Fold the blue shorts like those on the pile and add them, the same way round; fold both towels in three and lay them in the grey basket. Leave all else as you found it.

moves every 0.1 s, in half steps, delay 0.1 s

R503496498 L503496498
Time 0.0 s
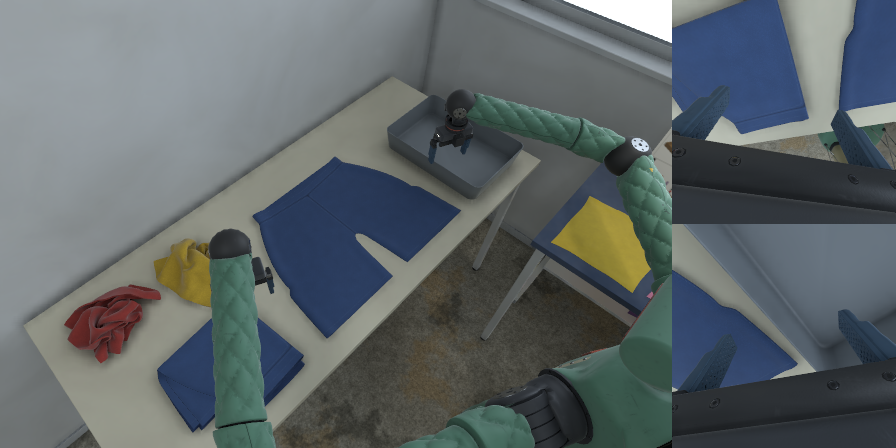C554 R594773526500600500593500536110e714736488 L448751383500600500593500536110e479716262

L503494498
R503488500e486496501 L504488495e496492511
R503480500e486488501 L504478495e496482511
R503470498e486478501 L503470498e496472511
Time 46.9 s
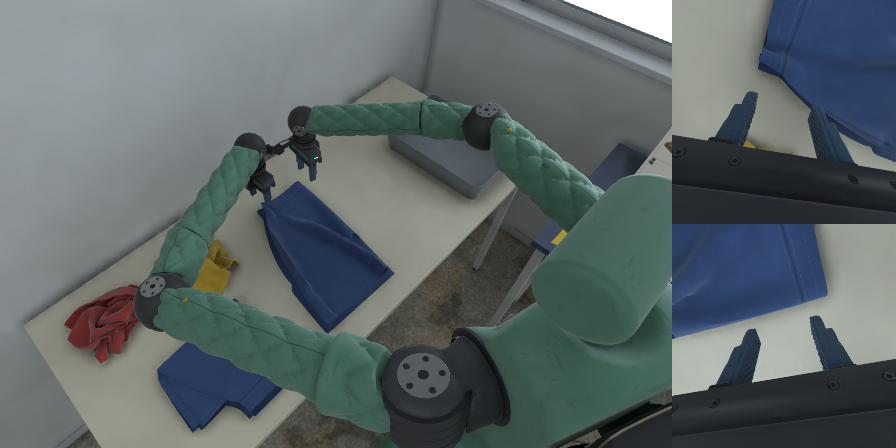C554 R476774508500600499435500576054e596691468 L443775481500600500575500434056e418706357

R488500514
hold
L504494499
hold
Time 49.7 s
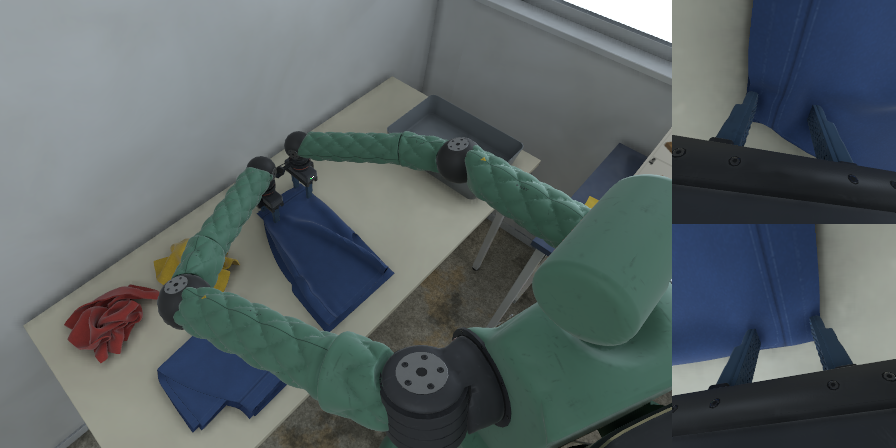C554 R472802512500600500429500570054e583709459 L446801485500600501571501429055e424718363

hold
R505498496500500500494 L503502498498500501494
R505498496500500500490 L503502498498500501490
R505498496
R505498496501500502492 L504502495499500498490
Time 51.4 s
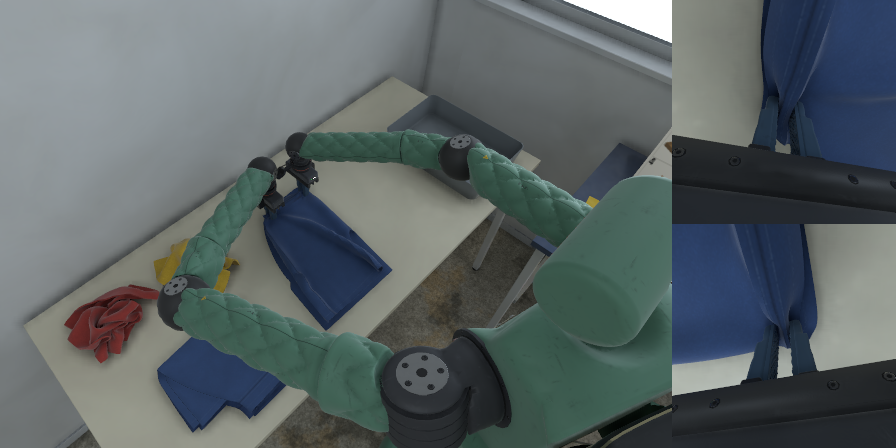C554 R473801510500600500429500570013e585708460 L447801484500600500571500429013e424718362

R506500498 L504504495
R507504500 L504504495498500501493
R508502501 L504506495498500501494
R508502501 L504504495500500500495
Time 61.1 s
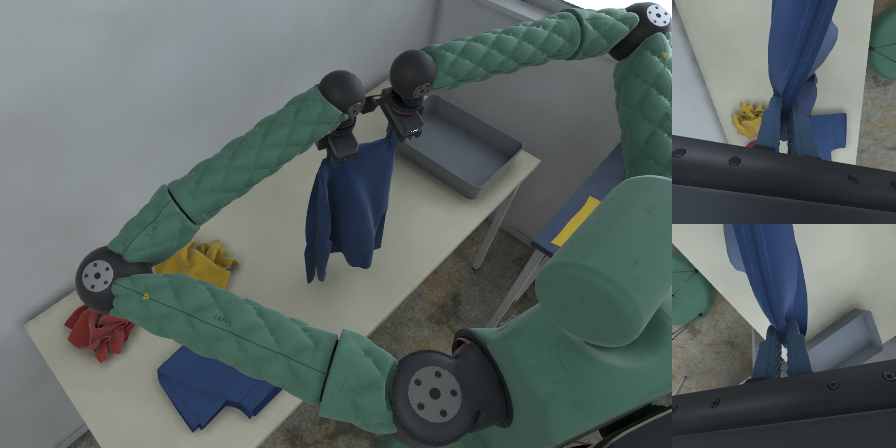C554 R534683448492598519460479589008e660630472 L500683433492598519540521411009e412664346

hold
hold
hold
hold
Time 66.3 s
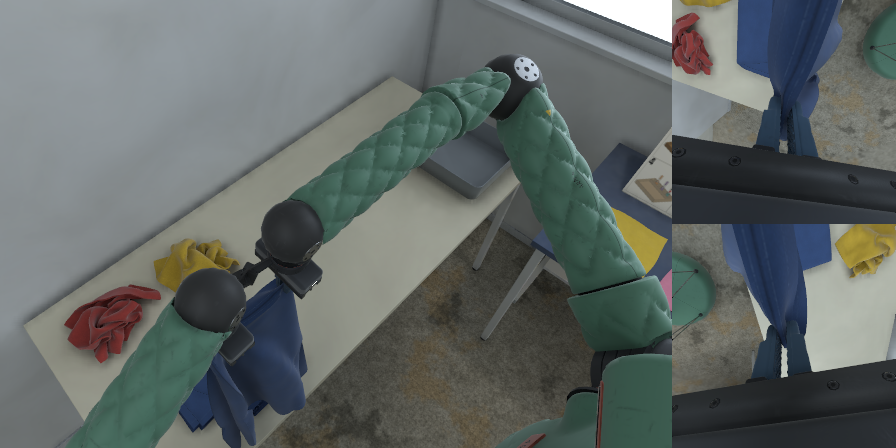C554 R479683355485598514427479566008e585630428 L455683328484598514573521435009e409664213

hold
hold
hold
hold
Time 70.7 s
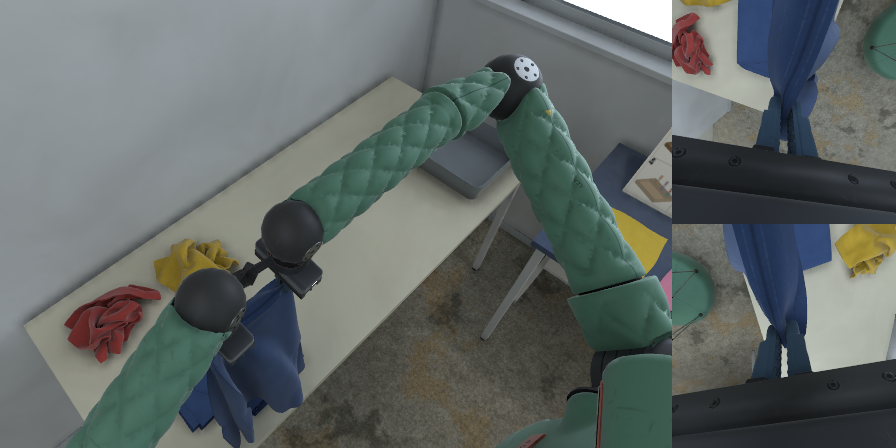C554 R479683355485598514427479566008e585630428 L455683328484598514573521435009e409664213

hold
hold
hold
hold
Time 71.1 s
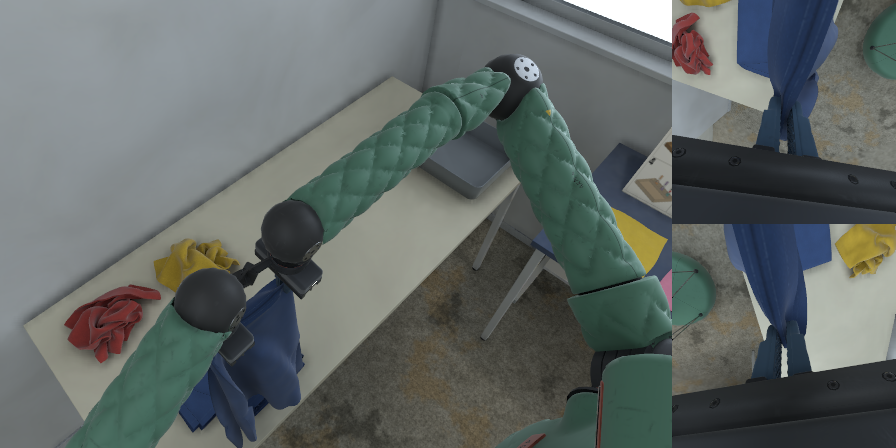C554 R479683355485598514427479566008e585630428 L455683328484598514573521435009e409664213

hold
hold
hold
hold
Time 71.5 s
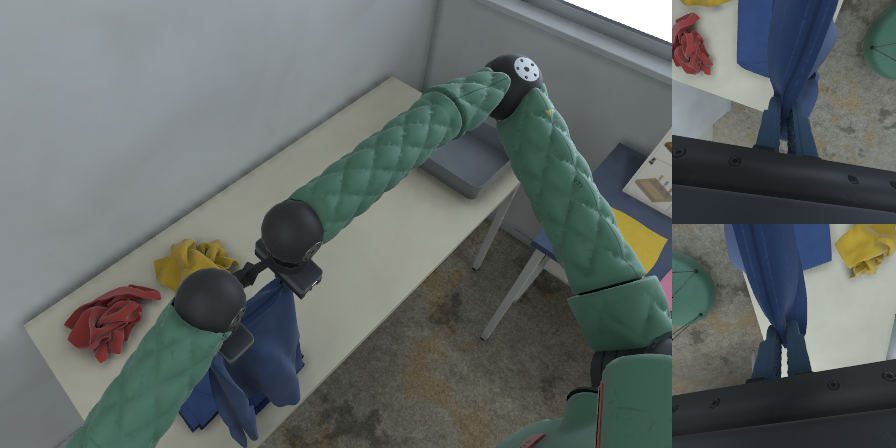C554 R479683355485598514427479566008e585630428 L455683328484598514573521435009e409664213

hold
hold
hold
hold
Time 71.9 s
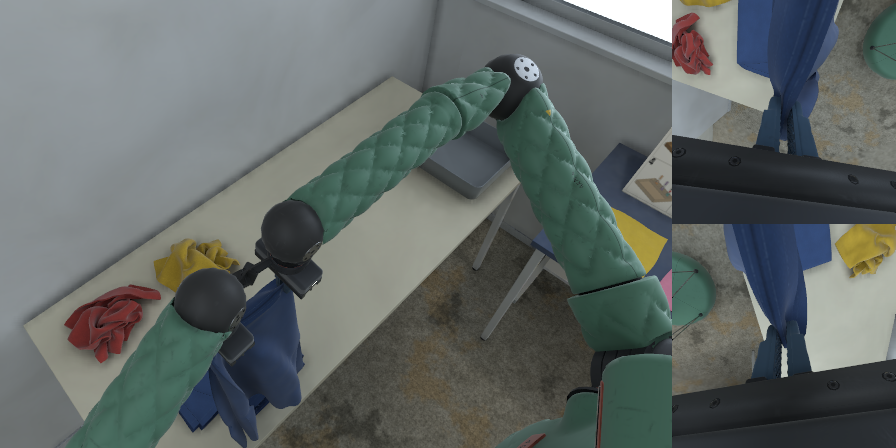C554 R479683355485598514427479566008e585630428 L455683328484598514573521435009e409664213

hold
hold
R517498490 L516496488
R530498477 L530496477
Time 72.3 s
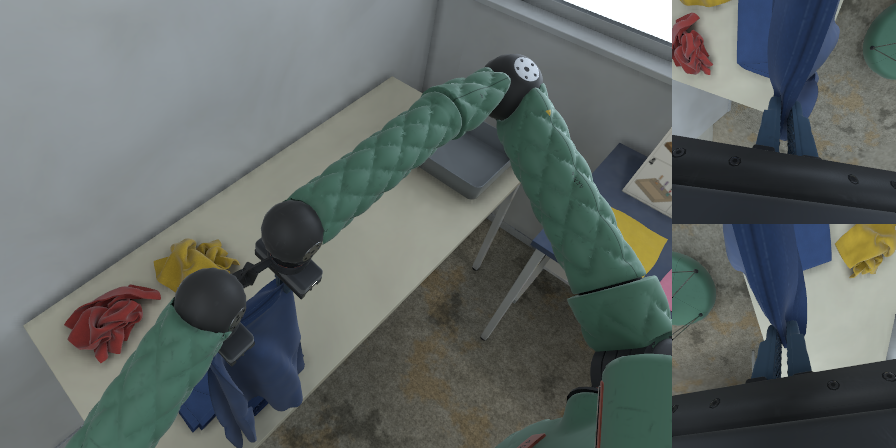C554 R480683355485598514427479566008e585630428 L455683328485598514573521435009e409664213

R545500466 L544498465
R554502459 L552502459
R554506459e504500502 L553506458
R548510464e504498502 L548508461
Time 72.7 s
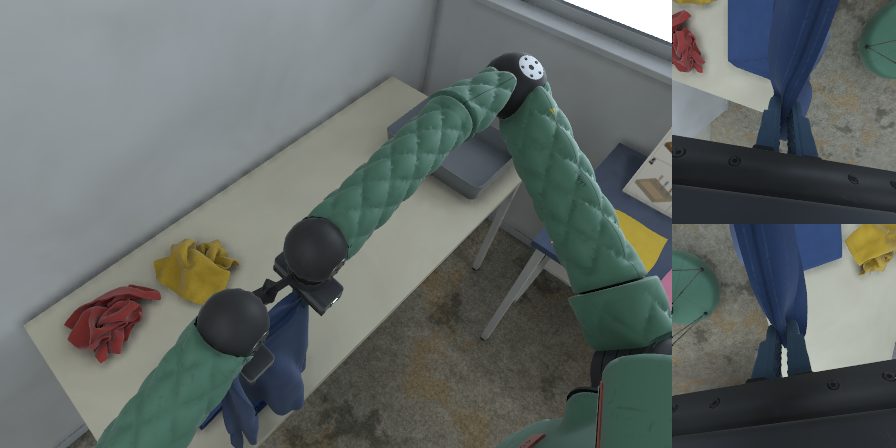C554 R489684347485598514427479565008e586629429 L464684320484598515573522435009e410664210

R540512470 L540510467
R535516474 L534512472499502498500
R530520477497500500500 L529518478496502498500
R524526482496500498500 L524526482496500498500
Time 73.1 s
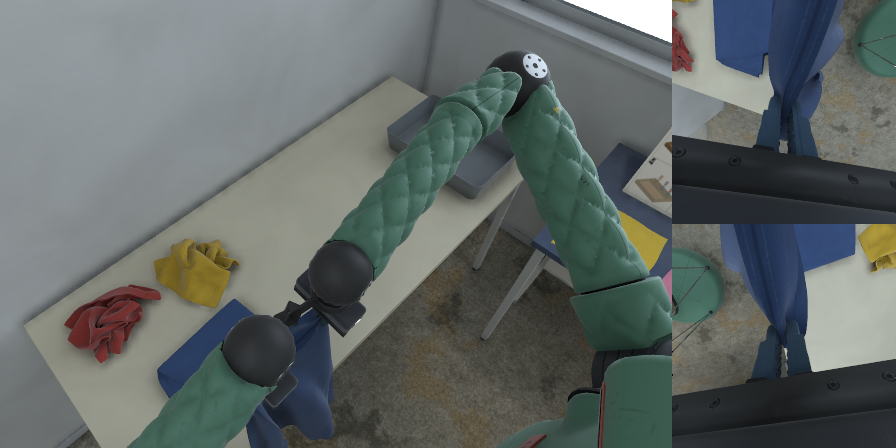C554 R497688341484598514427479566008e587628428 L472688313485598514572521434009e410665208

R522540486496500495500 L521540484498500497500e500522490
R519552486496500495500 L521552484496500495500e499528488
R518560487496500495500 L516558485495500496500e497532490
R516562491496500495500 L514560489495500496500
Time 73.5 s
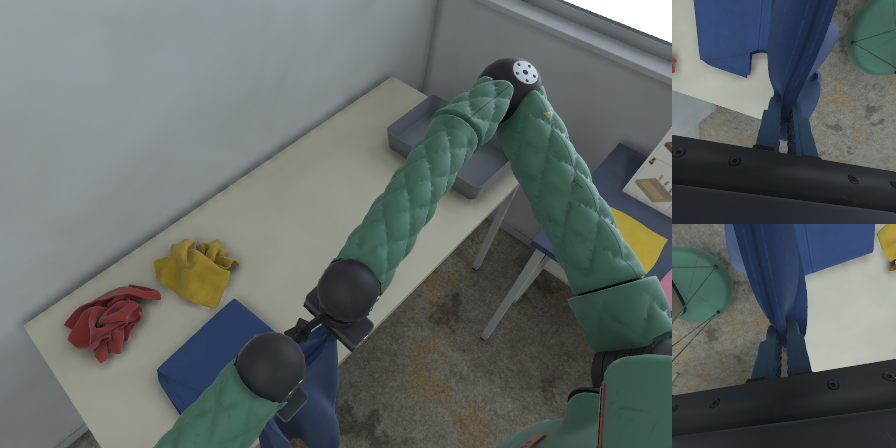C554 R500698337487599511427483566008e585632430 L476698310487599512573517434009e410668206

R511556494496500495500 L511554494496500495500
R504548499496500495500e486538508 L504548499494500495500
R494544509495500494500e492536509 L492544509492500493500
R483542520493500490500e493542510 L482542519492498493500
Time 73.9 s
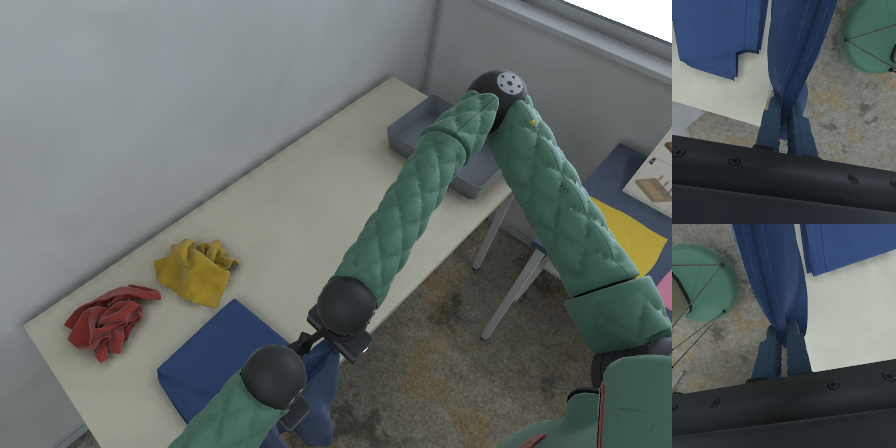C554 R501710336491599508427488567008e582640431 L476710309491599508573512433009e409674205

R472536529491500492500e493548510 L472534529492498493500
R464532535492500493500e492546509 L464532535492500493500
R463528538492500493500e492538506 L462526536494500492500
R465520536494500492500 L465516534494500492500
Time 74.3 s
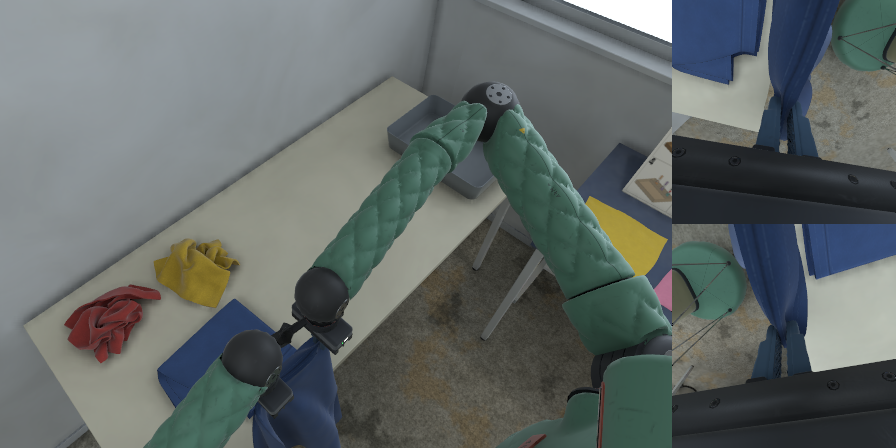C554 R494719343497600502426497567008e581648433 L469719316497600502574503433009e409680207

R466512535494500492500 L467510532494500495500
R465508534495500494500 L465508534494500495500
R464506535495500496500 L464504535495500494500
R465506536495500496500 L462504536496500495500
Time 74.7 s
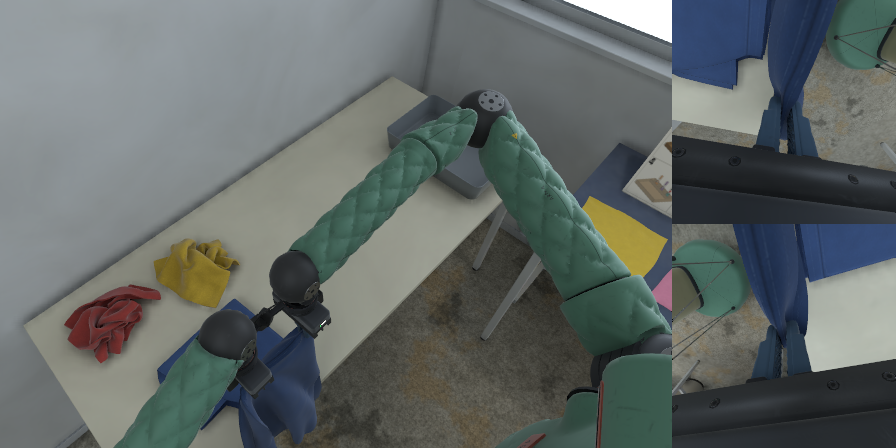C554 R486722351503600497426504567007e579653434 L461722323503600497574496433009e409682211

R463504538495500494500e481516494 L462504536495500496500
R462502539495500494500 L462502536494500495500e498504534
R460502537496500495500 L460500537494500495500e498500537
R462502539496500495500 L460500537495500496500
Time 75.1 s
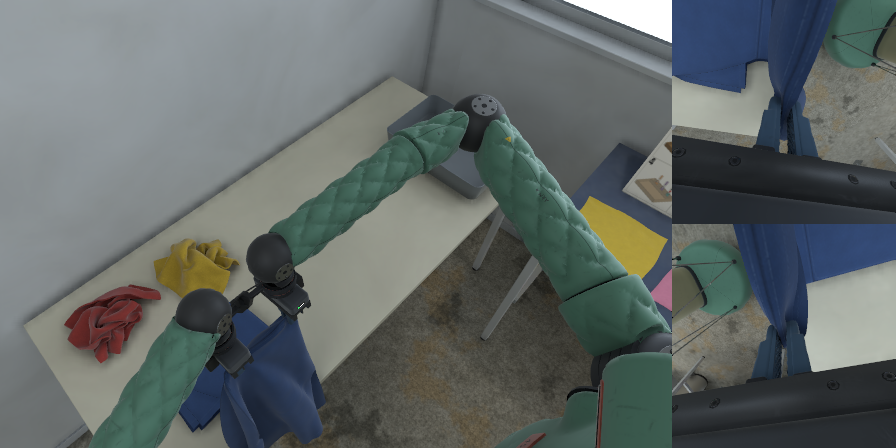C554 R477724359507599493426510567007e577656433 L452724332508599493574490433009e408684216

R463504538496500495500 L460502537496500495500
R462500539496500495500 L462498539496500495500
R462504539495500494500e470518490 L460502537495500496500
R462502539496500495500e469516488 L460502537495500496500
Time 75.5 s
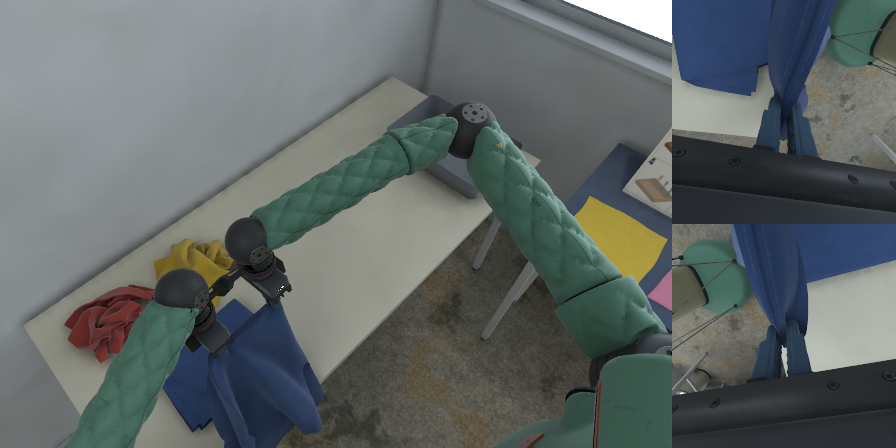C554 R468725367511599490427515566007e574660432 L443725340512599490573485433009e408684223

R462504539496500495500e469520488 L460504537495500496500
R463506538496500495500e468520487 L462504536496500498500
R462504536498500497500 L463502538498500497500
R464504535498500497500 L464502535498500497500
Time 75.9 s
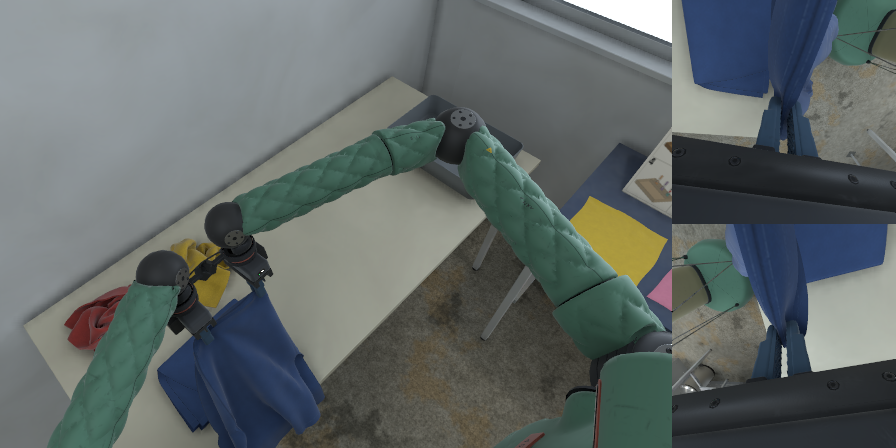C554 R458727376515598486427520566007e569662430 L434727348515598486572480434009e408685230

R465504536498500497500 L464504535496500498500
R463504538498500497500 L462504536496500498500
R463504538498500497500e459520478 L463502538498500497500
R462504536498500497500e456516475 L460502537498500497500
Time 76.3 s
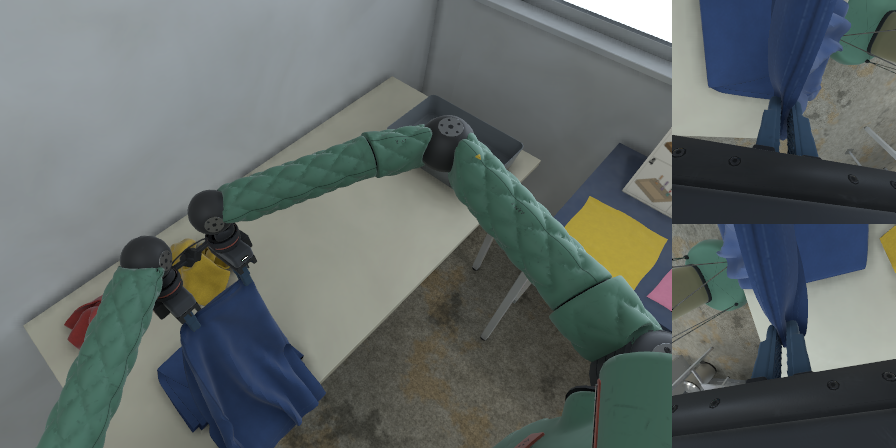C554 R450728384518597483428524565007e563665428 L425728356518597484572476435009e409686238

R462504536498500497500e455518474 L462504536496500498500
R463504538498500497500e451522472 L462504536496500498500
R463504538498500497500e449524468 L463502538496500498500e512490559
R463506538498500497500e446524465 L462502536498500497500e512472559
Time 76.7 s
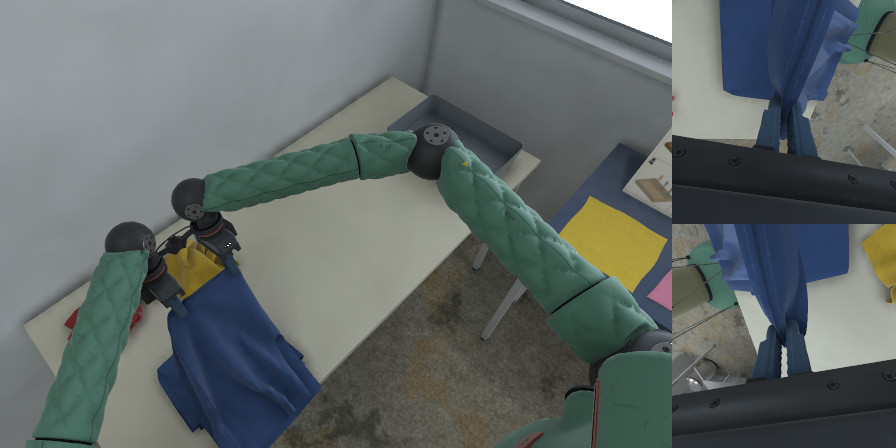C554 R440730392520596481429528564007e556667424 L416730365521596481571472435009e410686247

R464506535498500497500e443522460 L462502536498500497500e516478565
R463504538498500497500 L462502536496500498500e517496567
R463504538498500497500e435528453 L462504536496500498500e521510572
R464504535498500497500e434534449 L464502535498500497500e521508572
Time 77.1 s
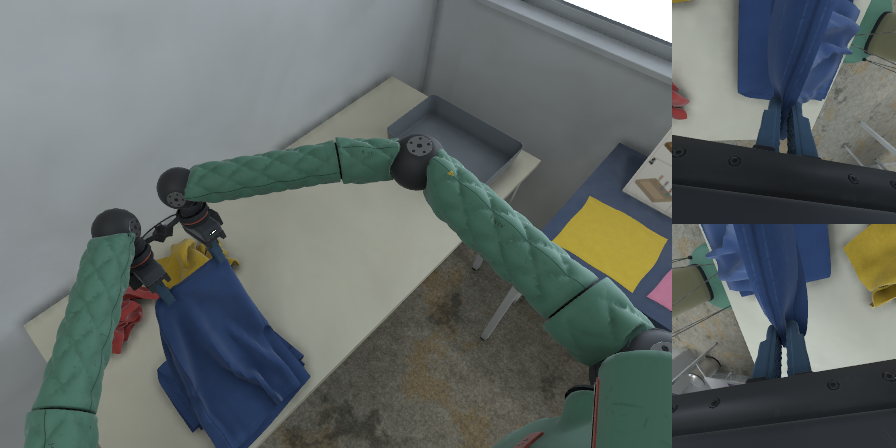C554 R431731400523595478430532564007e548668418 L407731373524595478570468436009e412681257

R473508528498500497500e441534452 L472506526e519512566
R483498520 L481496522497500500500e519506558
R494498509 L493496510e515506544
hold
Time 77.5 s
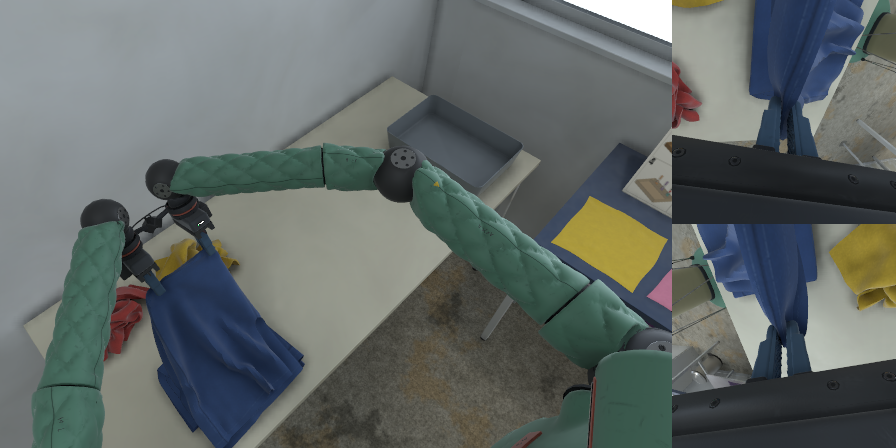C554 R425733406525594476430534563007e540671413 L400733379526594477569465437009e415681266

R504496499
hold
hold
hold
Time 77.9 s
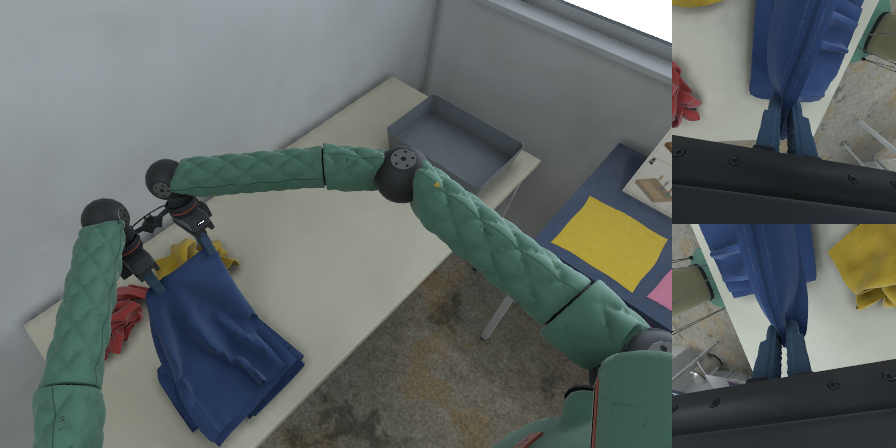C554 R425733406525594477430534563007e540671412 L400733378525594477570466437009e415681266

hold
hold
hold
hold
R499500506499500498500 L496498505
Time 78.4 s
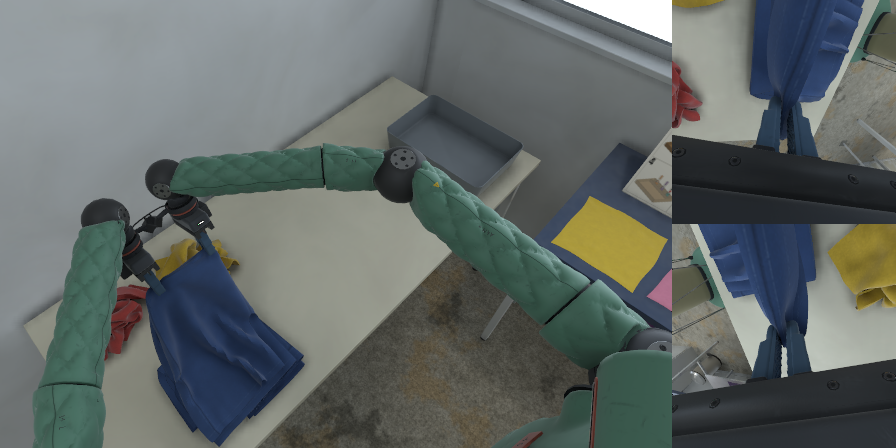C554 R425733406525594477430534563007e540671412 L400733379525594477569466437009e415681266

R493504510 L490502510499500498500
R485508516498500497500 L484508515498500497500
R481510522498500497500 L480510520498500497500
R480512523498500497500 L478510521496500498500
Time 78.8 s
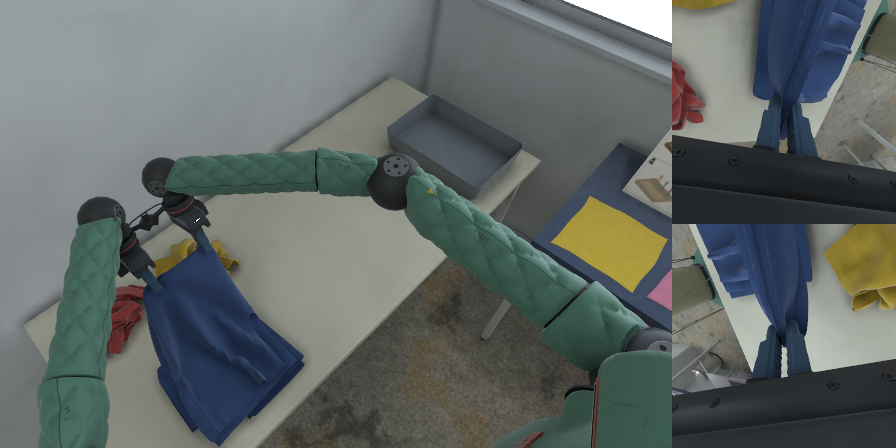C554 R422735408526593475431536562007e536673409 L397735381527593476569464437009e416682270

R481510522498500497500 L478508521496500498500
R484510519498500497500 L478508521496500498500
R486510521499500496500 L480508520
R490510517499498496500 L483506518497500500500
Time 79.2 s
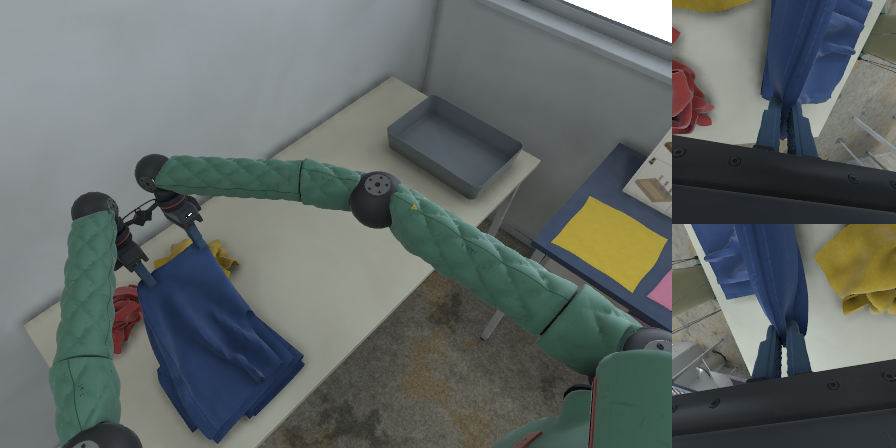C554 R416738414529592473432540562007e527677400 L392738386529592473568460438009e420683279

R498504507 L484504515498500497500
R510500500499500498500 L487504512
L496500508
hold
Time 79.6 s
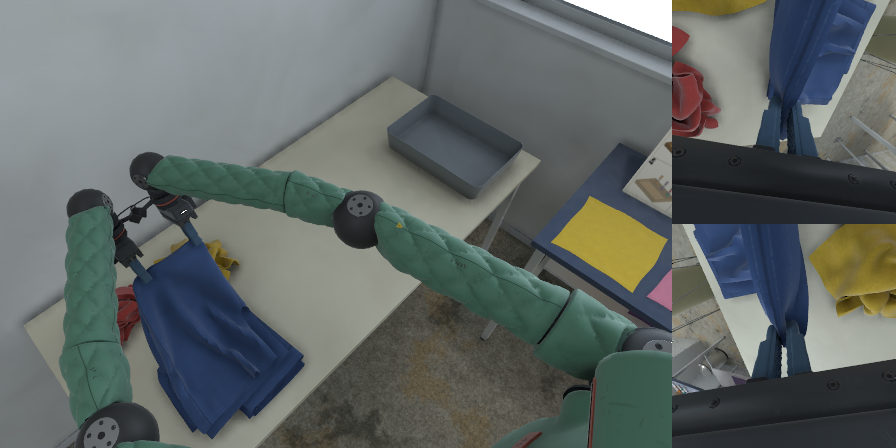C554 R414739416531591471433542561007e519680390 L388740390531591472567458439009e424684287

hold
L503496498
R515498494
hold
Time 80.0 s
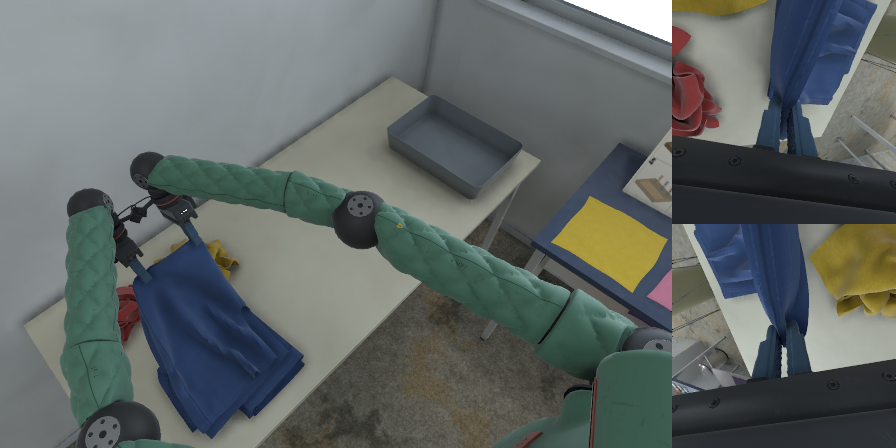C554 R414739416531591471433542561007e519680390 L388740390531591472568459439009e424684288

hold
hold
hold
hold
R510498500506500505500 L498496504504502505500
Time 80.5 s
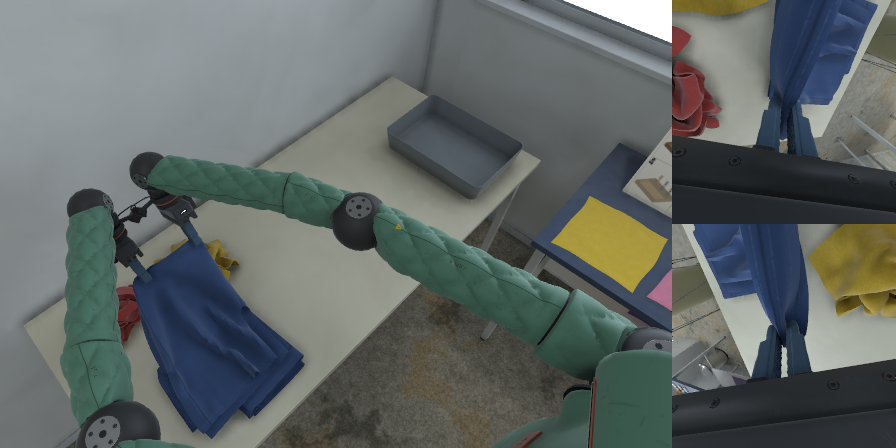C554 R413739416531591472433542561007e518680389 L388740390531591472568459439009e424684288

R500500507511500512500 L490498510508502511500
R494500512518500517500 L487498512515500516500e508496514
R490500513521502522500 L486498511518500521500
R490500513524502525500e511492514 L488498507521500524500
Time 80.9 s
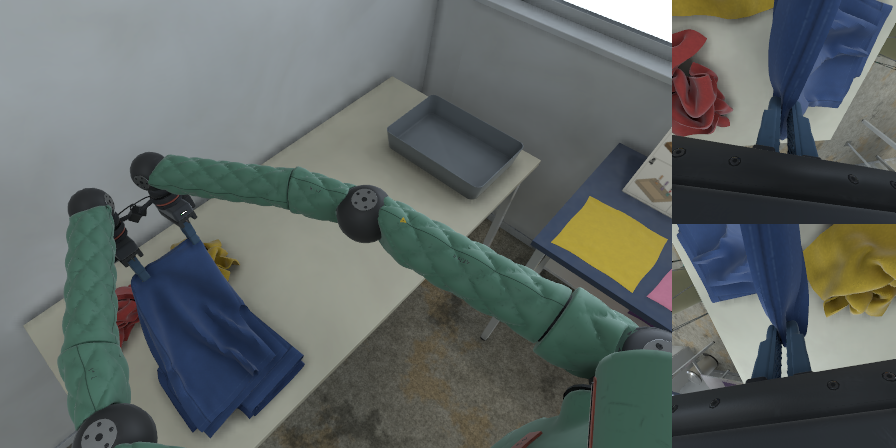C554 R411740418524595479430532564007e522678394 L385740392524595478570467436009e423683285

R493502510521500524500 L492500506521502524500
R498502504517500520500 L498502501517502520500
R504506499515500516500 L505506496514500515500
R519516488511500512500 L518514484510498510500
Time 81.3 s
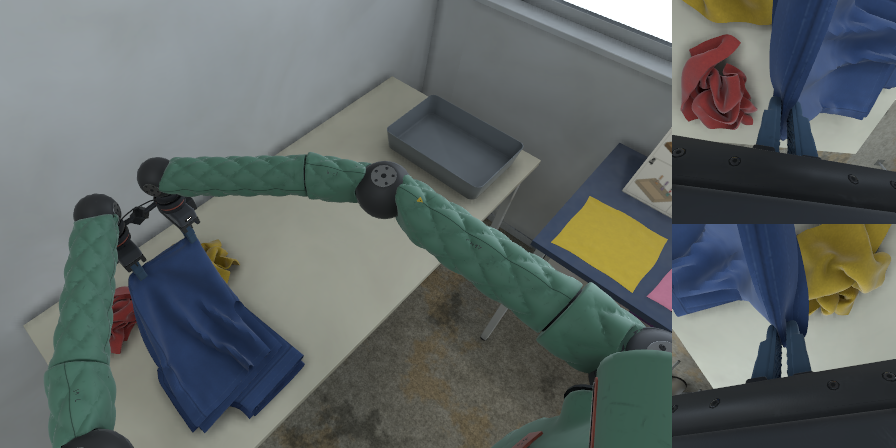C554 R409741420508599493427510567007e531673404 L383741393508599492573489432009e418682275

R530520477507500510500 L529518476509498508500
R539522468506500508500e525512524 L538520467508500507500
R544520465508500507500e524506522 L544520462506500508500e488516464
R542512466508500507500e522504519 L544512462506500508500e489510466
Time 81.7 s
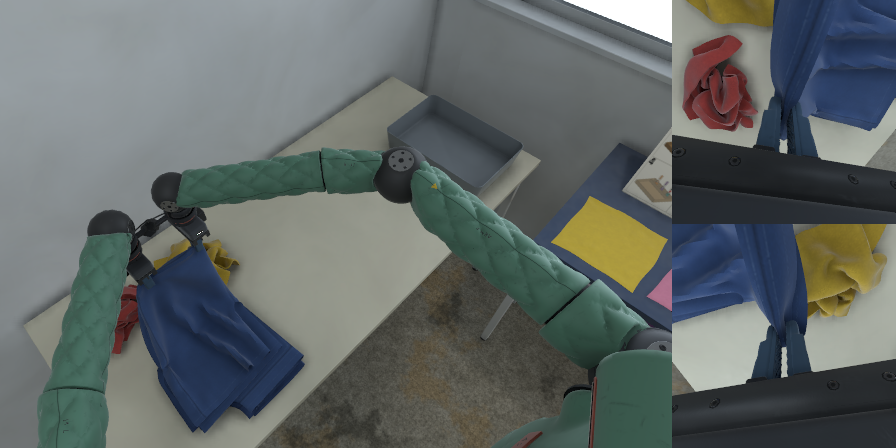C554 R414746415500600500426500568007e541671413 L388745389501600499574499432009e414684264

R542504466506498508500e522506519 L540504463508500507500
R539500468506498508500e522502516 L538500467508500507500
R538498471509500508500 L536496468506500508500
R538494471509502508500 L536494468507500510500
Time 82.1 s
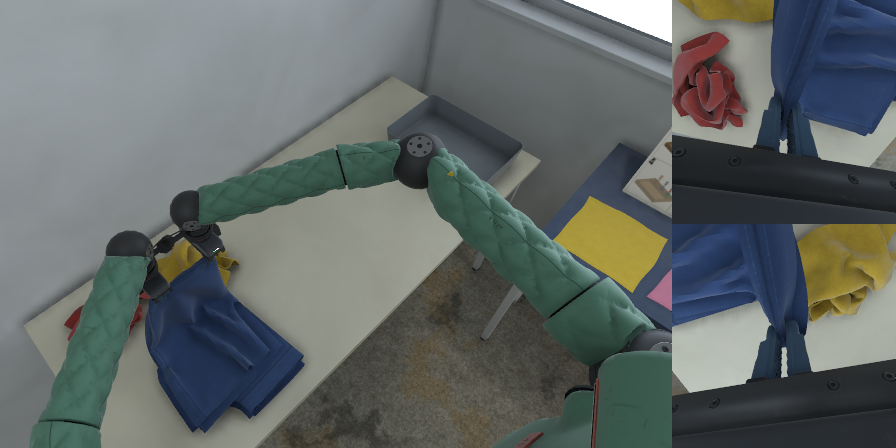C554 R422748408494600505426492567007e550668420 L397748381495600504573507432009e411684252

R537492470509500508500 L538492467509500508500
R538492471510500510500 L538492467509500508500
R540494470510500510500e517492510 L538492467508500511500
R538496471507500510500e512490506 L536496468508500511500
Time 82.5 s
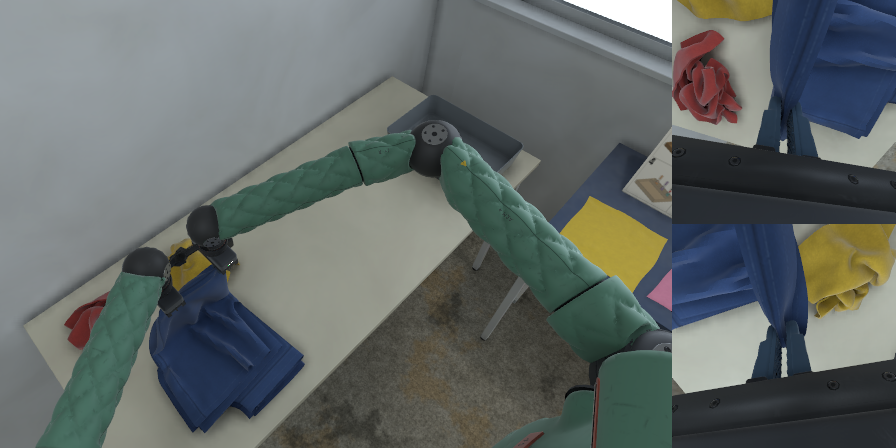C554 R429747401487598512427482566007e557664424 L404747374488599511573516433009e409684241

R538498471509500508500e512494506 L537498470507500510500
R538504471509500508500 L537502470507498510500
R540510473509500508500 L537506470507498510500
R538512471509500508500 L537510470509500508500e499510476
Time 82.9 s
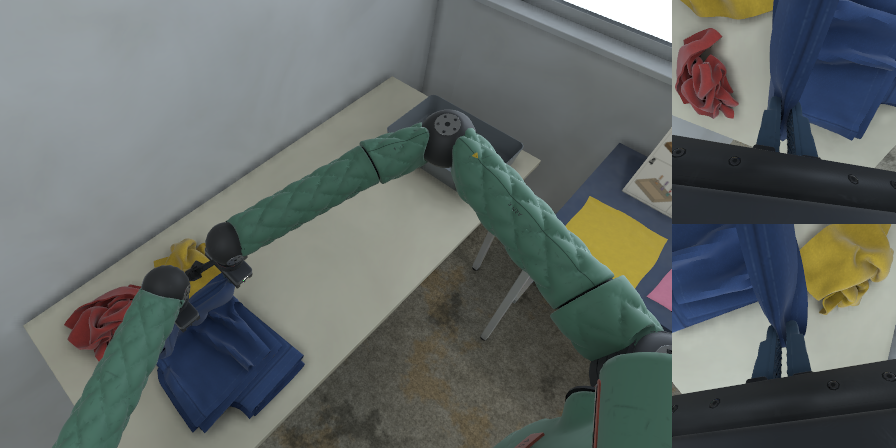C554 R437748395480596518428473564007e563660427 L411747368481597517571526435009e408684233

R538512471509502508500 L537514470509500508500
R537512472509502508500 L534514469507500510500
R536516475509500508500e501506502 L536516471507500510500
R535518476509500508500 L534518472507500510500
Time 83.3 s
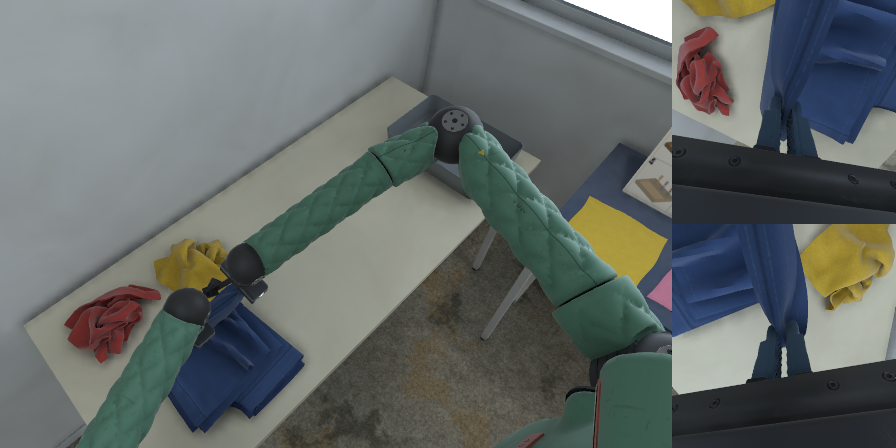C554 R444751389474593524431464563007e567660429 L419750362474594523569535437008e408686225

R532520476509500508500 L531522472507500510500
R530526477509500508500 L528524474507500510500
R529530478510500510500 L528528474507500510500
R529532478509500508500 L528530477507500510500
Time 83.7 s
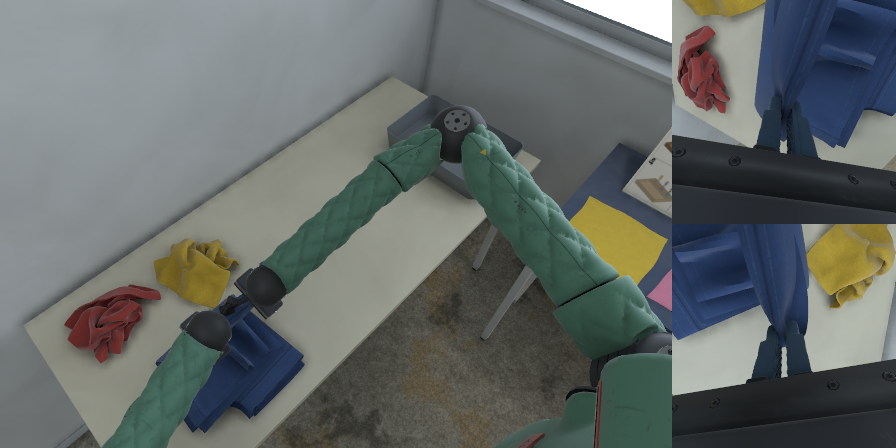C554 R450756383467590530433456560007e568660430 L425755356468590529566543439008e408689219

R530534480509500508500 L528532477508500511500
R527534482509502508500e489526498 L526534478507500510500e502522489
R527534482509502508500e488528497 L524534479509500508500e504522492
R525534484509500508500e488532497 L524534479509500508500
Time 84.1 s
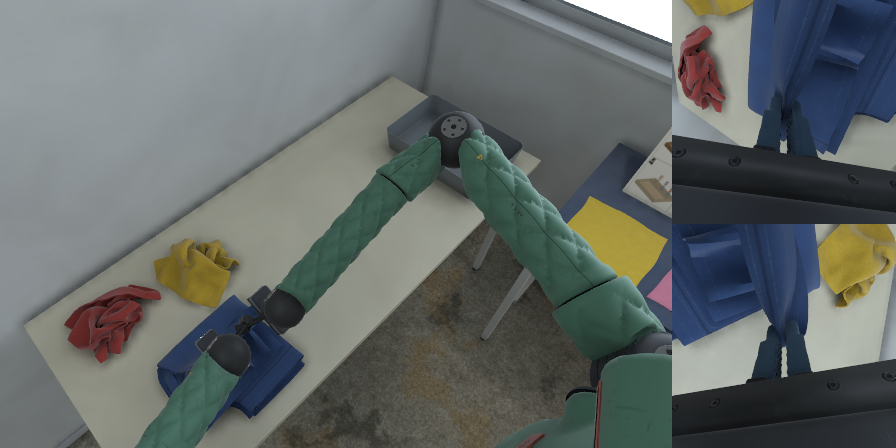C554 R455763379461585535437448557007e568665430 L430763351462586534563551442008e409694215

R524538485506500508500e492536499 L523538480506498508500
R522540486508500507500 L521538482506498508500
R520538487508500507500 L520538483506500508500
R517530490506502505500 L515530486505500506500
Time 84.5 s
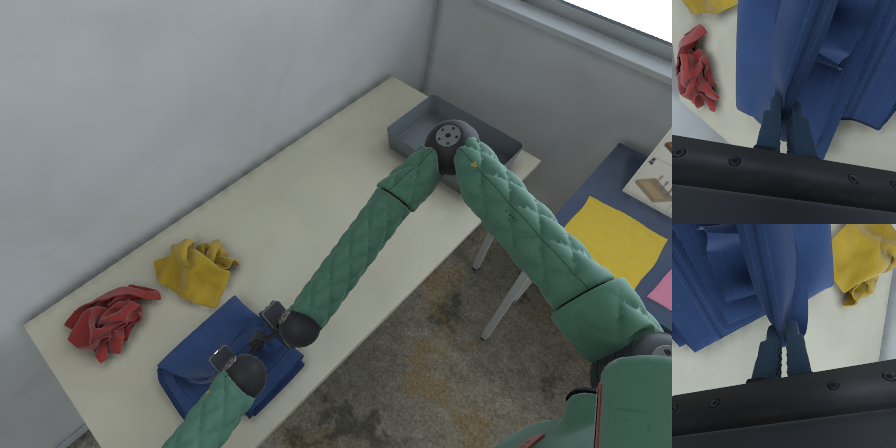C554 R460772375456581539440441554007e566671430 L435771347457582539560558445008e410699213

R514524492505502504500 L512522489502500506500
R510512497 L508512494
hold
R504498502500500500500
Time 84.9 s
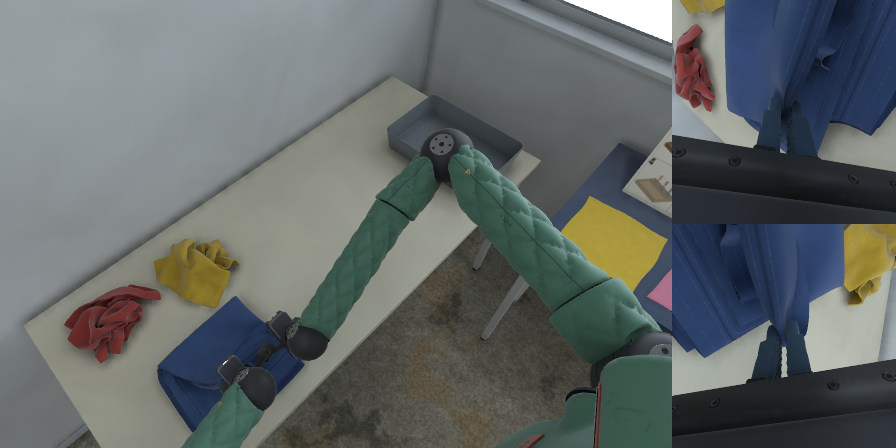C554 R462777373454578542442438552007e565676430 L437776346455579541558561446008e411703212

hold
R504500502
R506506501 L502504496501500502500
R506512498504502502500 L505512494
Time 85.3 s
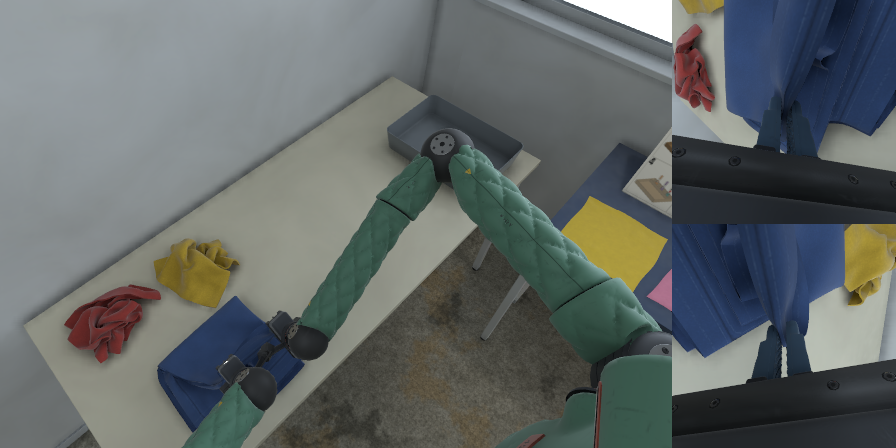C554 R462777373454578542442438552007e566676430 L437776346455579541558561446008e411703212

R509520496505502504500 L508522491502498503500e504516505
R511528494505500504500 L508528491504498505500e505520506
R512530496504500505500 L508530491505500506500e505522504
R514532495504500505500 L510532490504500505500e505524504
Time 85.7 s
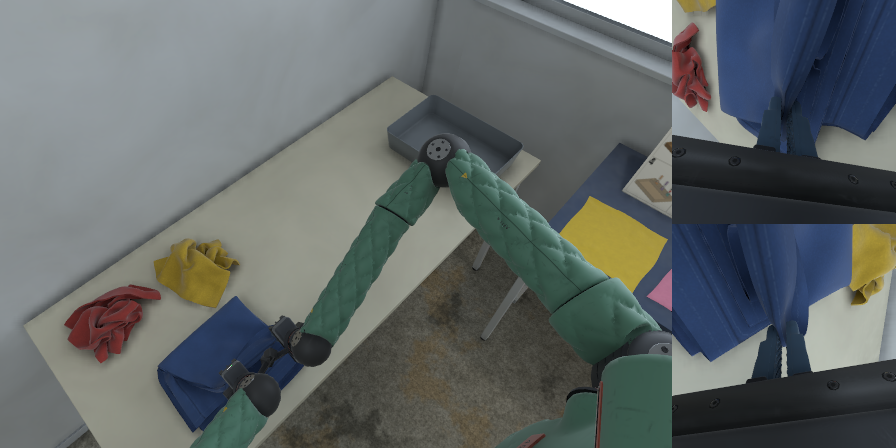C554 R463782372452576544443435551007e564679430 L438781345453577543557563448008e411706211

R512526496505500504500 L510524493504500505500e504518505
R509518498 L508518494
hold
R504502499 L502502496
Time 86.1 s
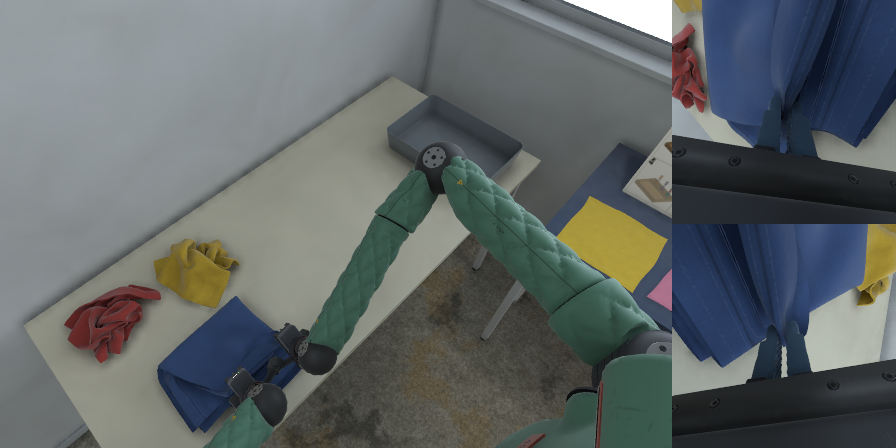C554 R464788371450574545445433549007e563684429 L439787343451575545555566449008e412709211

hold
hold
R499494506500502500508 L498494501500498503510
R496490508500502500523 L494490505500498503522
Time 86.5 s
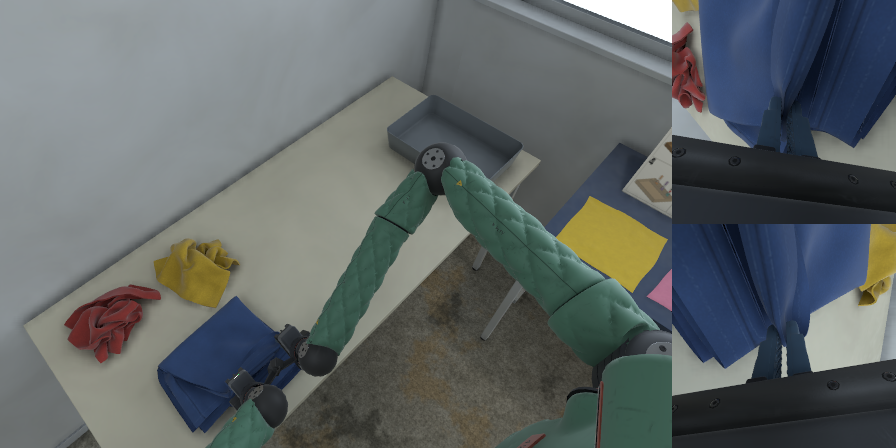C554 R465788371450574545445433549007e563685429 L440787343451575545555566449008e412709211

R496488511 L493488508
R496486508501500502523 L493486508500500500527
R495486506 L495486506
R495488506500500500515e491492494 L495488506500500500514
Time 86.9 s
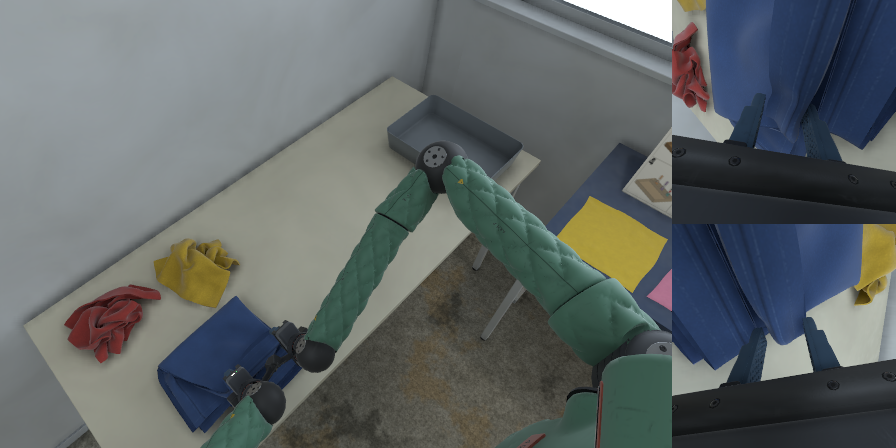C554 R463786373450573545445432549045e564683429 L438785344450574545555567450046e412709211

R495488506 L498488507
R495486506 L498488507
R498490504 L498490504
hold
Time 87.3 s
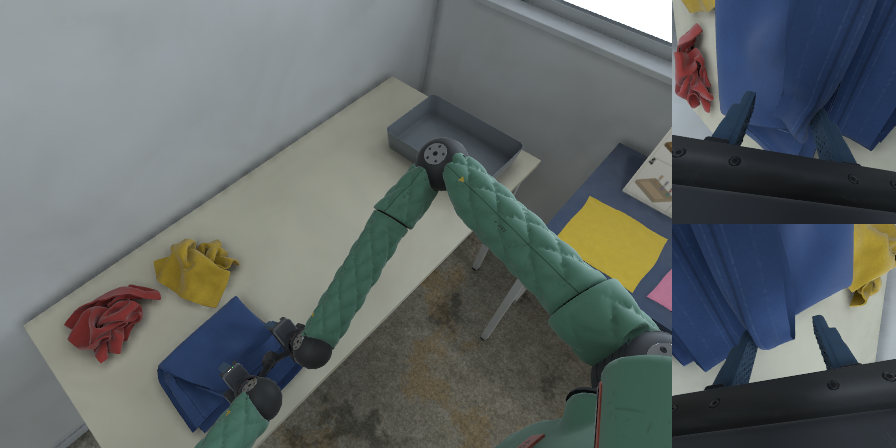C554 R461784374450574545445432549060e564681429 L436783346451574545555567450060e412708212

hold
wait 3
R502498499
hold
hold
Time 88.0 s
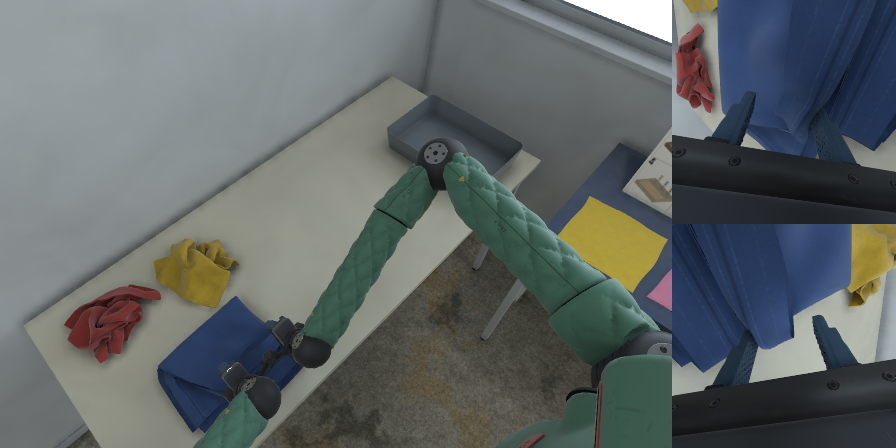C554 R461784374450574545445432549060e564681429 L436783346451574545555567450060e411708212

hold
R505488496 L506488498
R508478494 L509480496
R511468492 L511468492
R514462489 L513460490
